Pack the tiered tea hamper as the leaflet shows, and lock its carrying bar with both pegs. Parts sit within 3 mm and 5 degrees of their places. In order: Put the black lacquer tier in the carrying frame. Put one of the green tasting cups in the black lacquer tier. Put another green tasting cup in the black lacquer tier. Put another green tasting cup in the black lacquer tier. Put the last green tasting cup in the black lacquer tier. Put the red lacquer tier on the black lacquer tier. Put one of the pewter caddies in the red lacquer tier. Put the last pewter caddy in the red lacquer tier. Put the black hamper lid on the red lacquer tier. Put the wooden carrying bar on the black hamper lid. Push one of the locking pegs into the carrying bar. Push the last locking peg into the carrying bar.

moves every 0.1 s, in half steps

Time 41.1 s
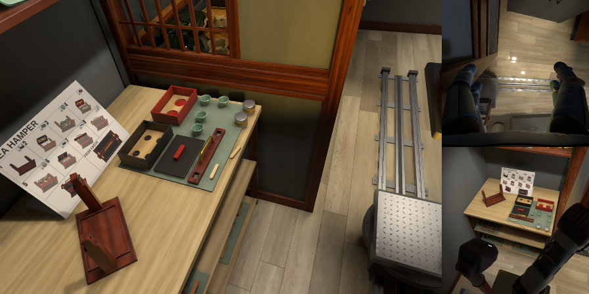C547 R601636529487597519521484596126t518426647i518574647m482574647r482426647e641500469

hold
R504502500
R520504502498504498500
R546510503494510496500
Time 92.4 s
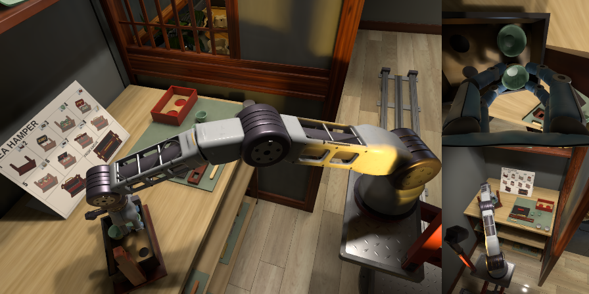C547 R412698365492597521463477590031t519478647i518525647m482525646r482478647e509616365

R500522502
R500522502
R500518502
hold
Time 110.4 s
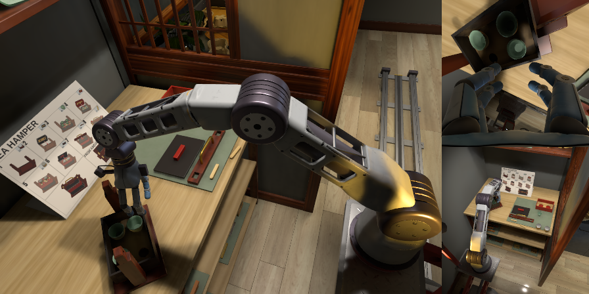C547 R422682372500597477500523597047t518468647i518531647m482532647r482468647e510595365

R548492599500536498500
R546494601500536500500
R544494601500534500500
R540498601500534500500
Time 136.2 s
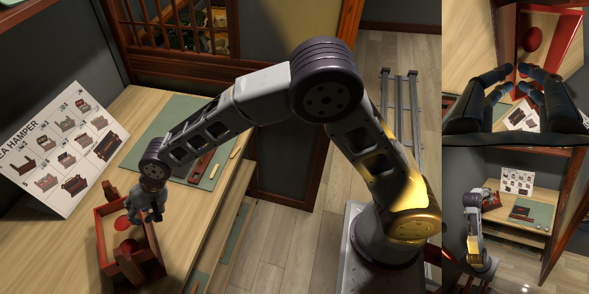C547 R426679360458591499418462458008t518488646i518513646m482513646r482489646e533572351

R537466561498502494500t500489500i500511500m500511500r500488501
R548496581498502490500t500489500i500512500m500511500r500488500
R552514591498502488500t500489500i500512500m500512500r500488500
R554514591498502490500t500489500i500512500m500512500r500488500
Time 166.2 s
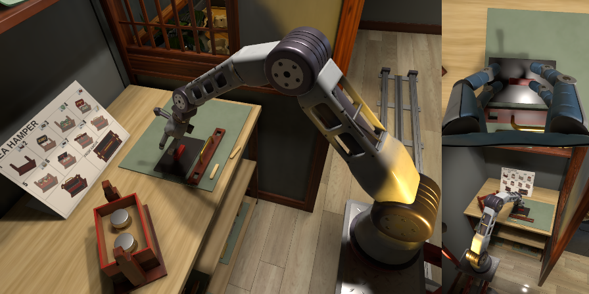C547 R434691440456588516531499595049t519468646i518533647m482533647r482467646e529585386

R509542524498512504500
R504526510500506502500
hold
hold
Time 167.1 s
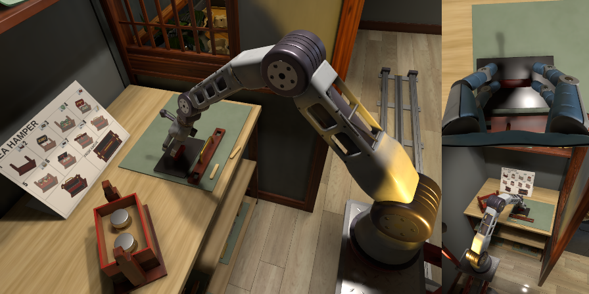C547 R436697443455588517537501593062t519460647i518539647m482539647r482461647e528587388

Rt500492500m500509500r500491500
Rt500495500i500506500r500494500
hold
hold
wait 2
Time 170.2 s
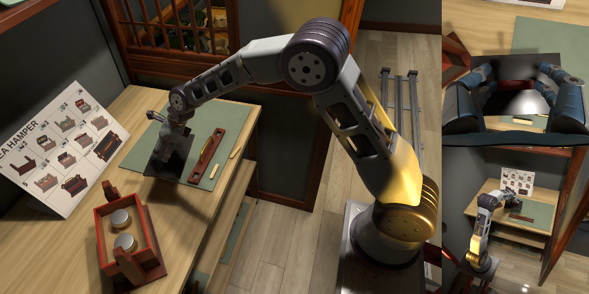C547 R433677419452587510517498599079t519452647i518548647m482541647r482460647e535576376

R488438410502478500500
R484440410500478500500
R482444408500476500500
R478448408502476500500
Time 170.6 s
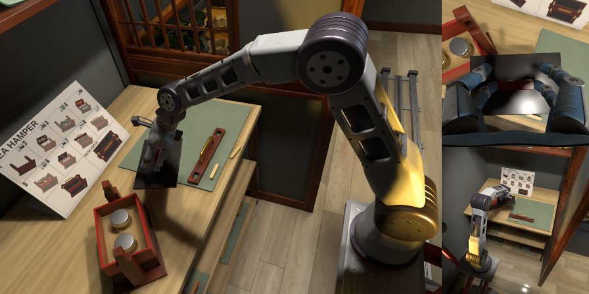C547 R429665399451587502500497600079t519452647i518548647m482541647r482460647e540570366

R472450407502478500500
R466456407502478500500
R462462405500476500500
R458466405500476500500
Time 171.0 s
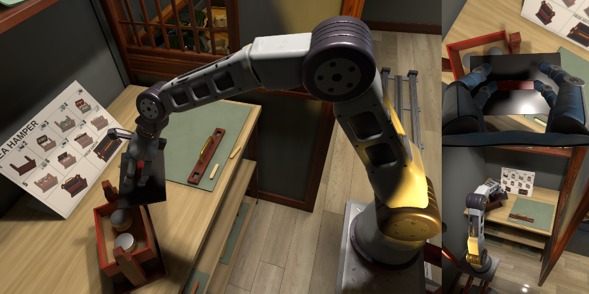C547 R422656378452587495483496598079t519452647i518548647m482541647r482460647e539569359

R452472407502478500500
R450474407502478500500
R450480409500478500500
R452484417500480500500
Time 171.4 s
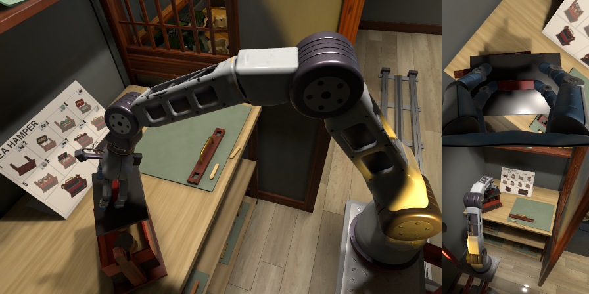C547 R411651358453588489467495594079t519452647i518548647m482541647r482460647e533572353

R463504439500486500500
R475518465500492502500
R490516486
R498504496
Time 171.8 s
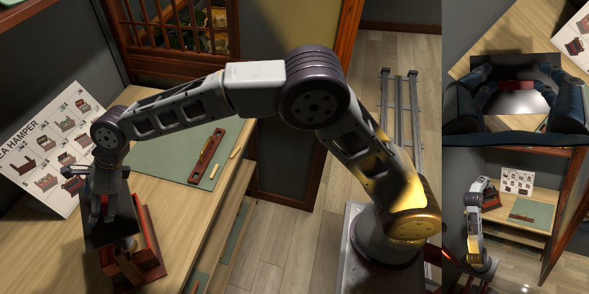C547 R407654351453587487462494592079t519452647i518548647m482541647r482460647e528576351

R500498500500500500500
hold
hold
hold
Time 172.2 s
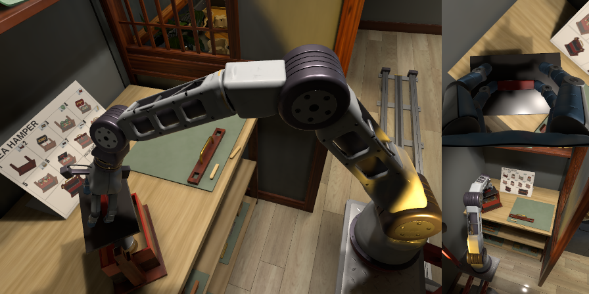C547 R407654351453587487462494592079t519452647i518548647m482541647r482460647e528576351

hold
R502508500
R502518500500500502500
R502518500
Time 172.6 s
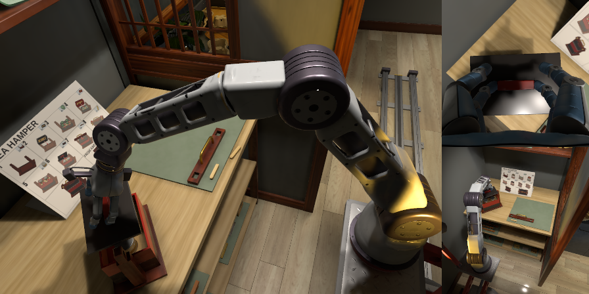C547 R407656351453587487462494592079t519452647i518548647m482541647r482460647e528576351

R502514500
R502508496
R504506492
R502504496498500500500
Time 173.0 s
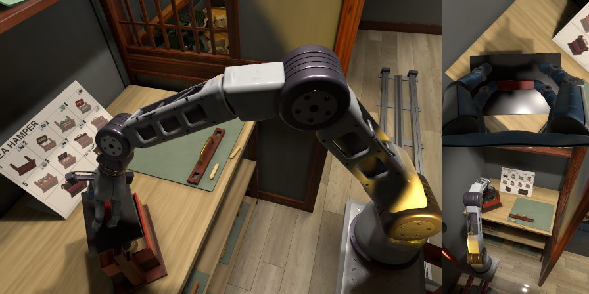C547 R407658350452587486462494592079t519452647i518548647m482541647r482460647e528576350

R500506500496500498500
R500510502494500498500
R500512502494500498500
R498520504494500496500
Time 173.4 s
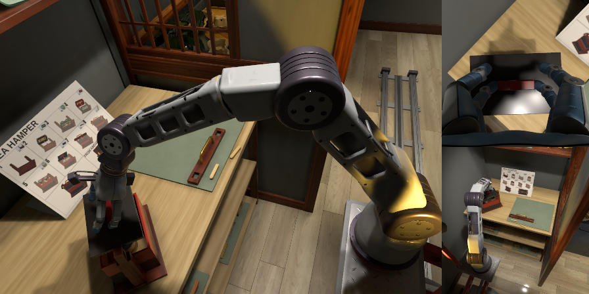C547 R407661350454587483462498593079t519452647i518548647m482541647r482460647e527577351

R498530504494500496500
R500544504
R502552502
R502546500
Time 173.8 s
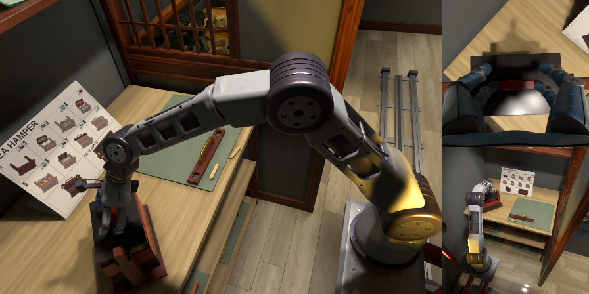C547 R407671351455587481462501593079t519452647i518548647m482541647r482460647e523580353

R500536500
R500524500
R500514500
R502502500
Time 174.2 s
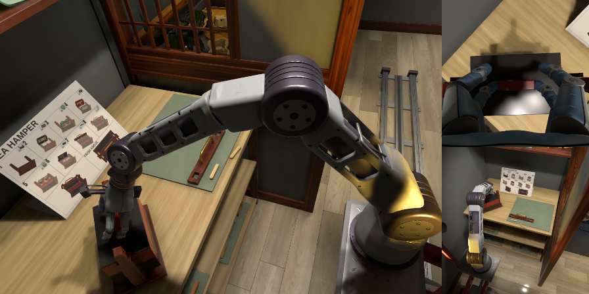C547 R407675351455587481462501593079t519452647i518548647m482541647r482460647e521581353

hold
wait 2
Rm500514500r500485500
Rm500516499
Rm500516499r500484499
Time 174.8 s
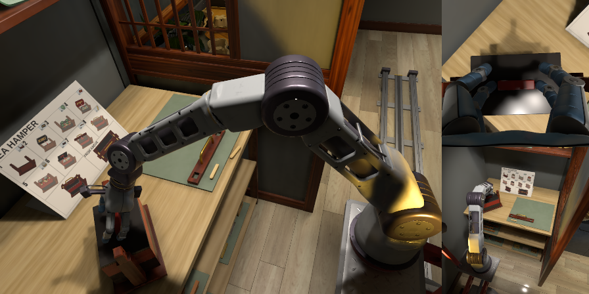C547 R407675351455587481462501593079t519452647i518548647m482550647r482452648e522581353

R500502500m500509499r500490499
Rm500501500r500497499
Rm500498500r500501500
Rm500497500
Rr500502500
hold
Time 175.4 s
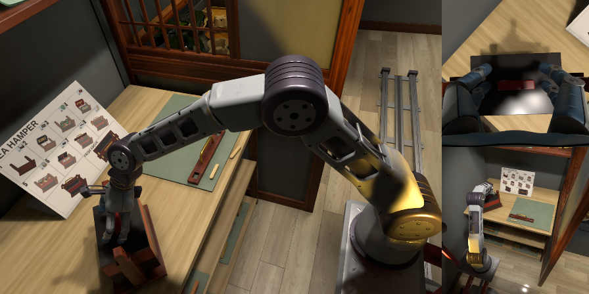C547 R407675351455587481462501593079t519452647i518548647m482555647r482446647e521581353

Rm500499500
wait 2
R502472502i500497500m500496500r500504500
R510448510502498500500t500503500i500494500m500493500r500507500
R531456537508492500500t500507500i500490500m500490500r500510500
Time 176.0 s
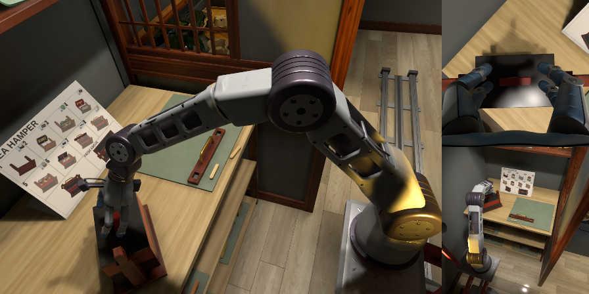C547 R409668353455587481461499592074t519454647i518544647m482550646r482450647e524579353

R549486565514486500500t500509500i500489500m500489500r500511500
R560504583518484500500i500488500m500489500r500511500
R562516587520482500500t500504500i500488500m500489500r500512500
R564520587520480498500t500505500i500488500m500488500r500512500
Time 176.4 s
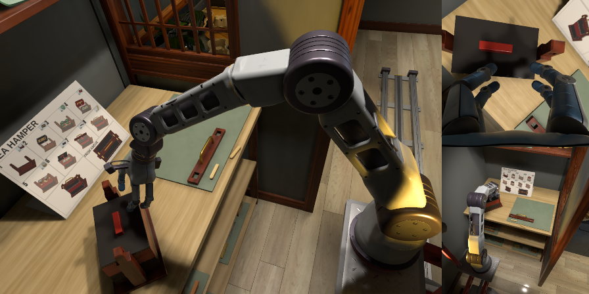C547 R422670371457589488449488585052t519462647i518530647m482537646r482464647e532574358

R566520587520482498500t500508500i500488500m500488500r500512500
R564520587522482500500t500510500i500494500m500488500r500512500
R564522587522480500500t500511500i500495500m500489500r500511500
R564522587522482498500t500511500m500495500r500505500
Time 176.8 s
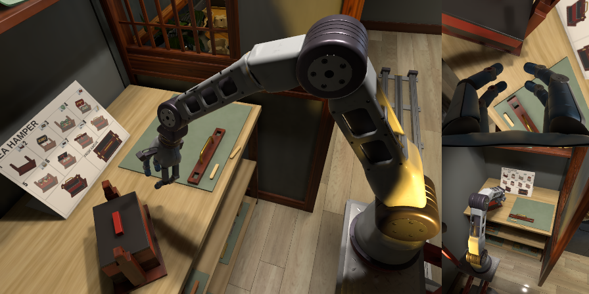C547 R436674390458591495438475574031t519474647i518521647m482523647r482477647e539570363

R564520587522482498500t500506500m500495500r500504500
R564520587520482498500t500501499i500498499m500498499
R564520587520482498500t500504498i500493497m500492498r500508498
R564522587522482498500t500502500i500500499m500499500r500501500
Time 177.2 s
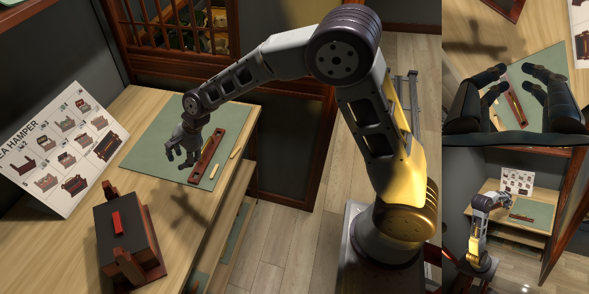C547 R450679409459591503428466560021t519480646i518517645m482518645r482482646e544569369

R566522585522480500500i500502501
R566522585522480500500
R564520587520482498500
R560522585520484498500
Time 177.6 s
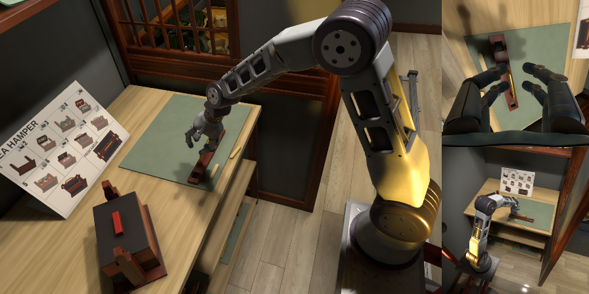C547 R464683428459590511420458543024t519480647i518520647m482520646r482481646e549568375

R556526579520484498500
R533532557514488500500
R509534536506494500500
R498524516
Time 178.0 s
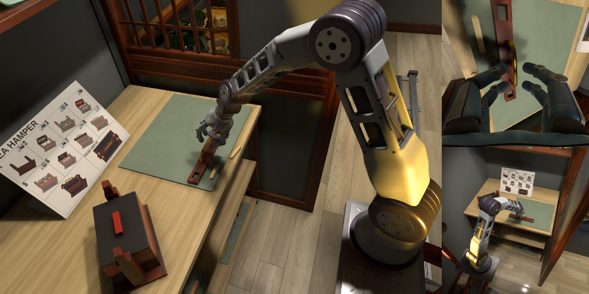C547 R470690439458589515417455533024t519480647i518520647m482520646r482480647e549570382

R500508504502500500500
hold
hold
hold
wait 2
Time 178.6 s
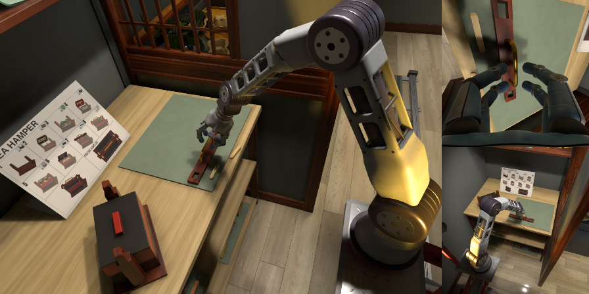C547 R470690439458589516417455533024t519480647i518520647m482520646r482480647e549571382

R490516502i500499500
R482532504t500504499i500493498m500494499r500506499
R480538506500500498500t500501500i500498500m500499500r500501500
R486530504t500502499i500496499m500497499r500503499
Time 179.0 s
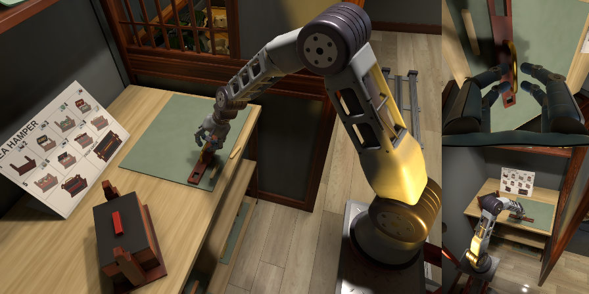C547 R466697440459590516417456533018t519482646i518517646m482517646r482483646e545574385

R492520502t500507498i500490497m500491497r500510497
Rt500500501i500501501m500500501r500499501
Ri500503501r500497501
Ri500506502m500505502
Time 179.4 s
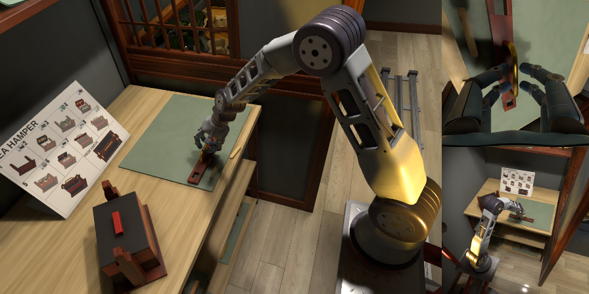C547 R466698440459590516417456533017t519483647i518516646m482516646r482484646e543575386

Rt500502500i500499500m500499500r500501500
Rt500506500i500495500m500495500r500504500
hold
Rt500505500i500495500m500495500r500504500
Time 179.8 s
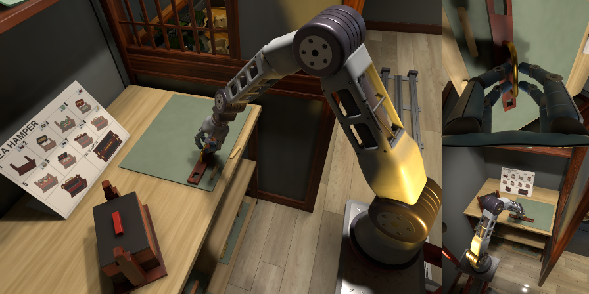C547 R466698440459590516417456533007t519489648i518512647m482512647r482488647e543575386

Rt500506500i500495500m500495500r500504500
Rt500501499i500499500m500499500r500504500
Rt500503499i500498499m500498499r500501500
Rt500508496i500489495m500489495r500509496
Rt500515494i500481491m500481491r500517492
Rt500518492i500476488m500476488r500522489
Rt500517491
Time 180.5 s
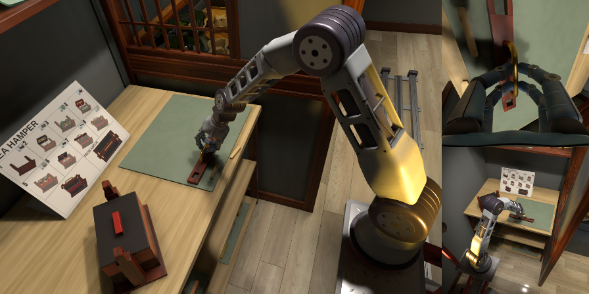C547 R466698440459590516417456533004t519490647i518510646m482510646r482490646e543575386

hold
R500494500
R500474500
R496450494500498500500
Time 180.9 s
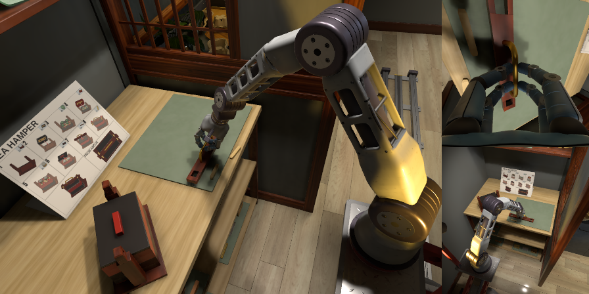C547 R466693440459590516416456533004t519490646i518510646m482510646r482490646e545573384

R481436470500490500500
R467436447500484500500
R456444431500478500500
R452452423498474500500
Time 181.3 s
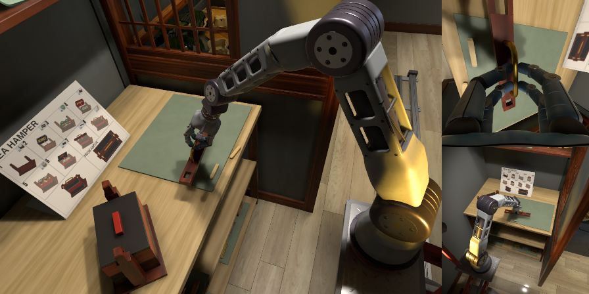C547 R458682428457590510413456521004t519490646i518510646m482510646r482490646e547570378

R450458421498474500500
R450458421500474502500
R448460421500474502500
R448458421498474500500
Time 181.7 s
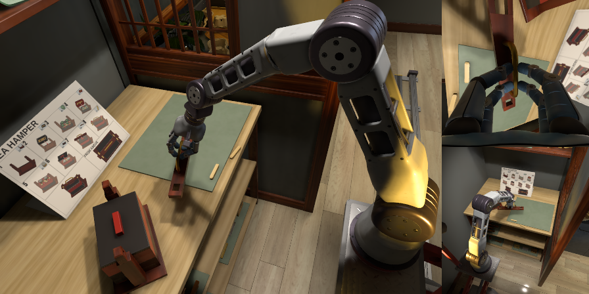C547 R447673411455590502411455504004t519490646i518510646m482510646r482490646e546568371

R448458421498474500500
R450458421500474500500
R450460421500474500500
R450458421500474502500
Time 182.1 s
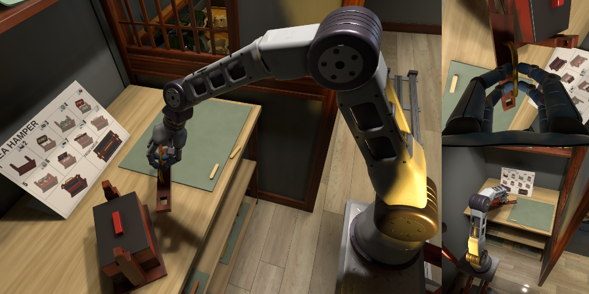C547 R436664393456590493411456487004t519490646i518510646m482510646r482490646e544568365

R448458421498476502500
R448458421498478500500
R448460421500478500500
R450458421500480502500
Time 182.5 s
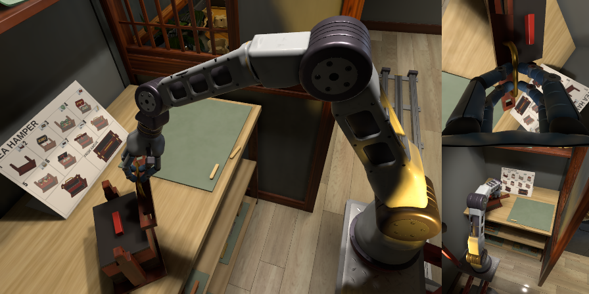C547 R425656375458590486415456472004t519490646i518510646m482510646r482490646e539570360

R450458421498484500500
R450460421498488500500
R450464423
R454468429
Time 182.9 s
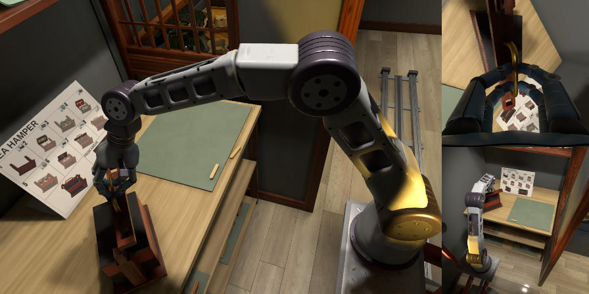C547 R414647358459590482417456466004t519490646i518510646m482510646r482490646e533573355

R465492449
R477510470
R488514488
hold
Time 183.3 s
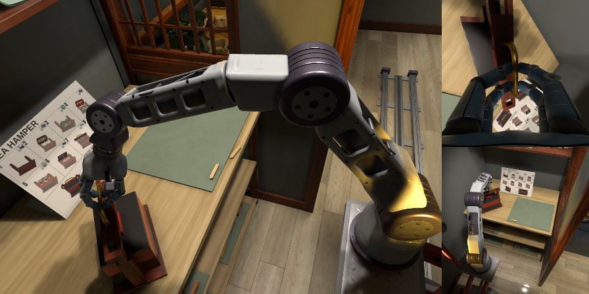C547 R410649352459589482417455467004t519490646i518510646m482510646r482490646e528575352

Rt500516493r500521489
hold
hold
hold
hold
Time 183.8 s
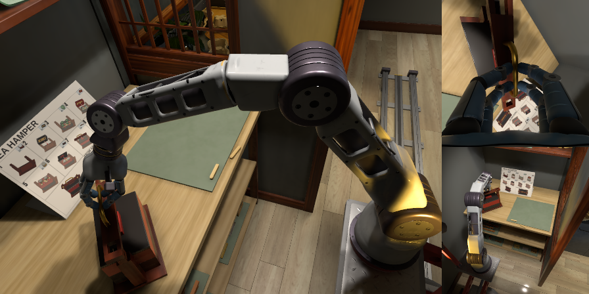C547 R410649352459589482417455467004t519490647i518510646m482510646r482490646e529575352

R502508500502498500500
R502518498504496502500
R502526498
R502528500
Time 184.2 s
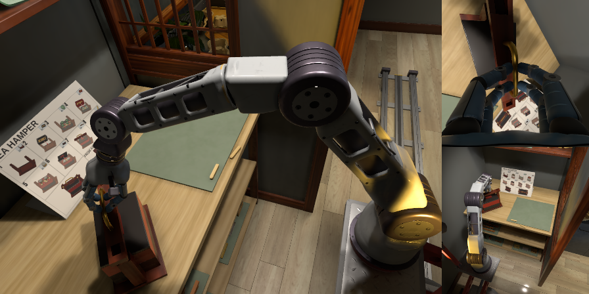C547 R410653352458589483418455464004t519490647i518510646m482510646r482490646e528575352

R500530500
R500532500
R500530500
R502528500
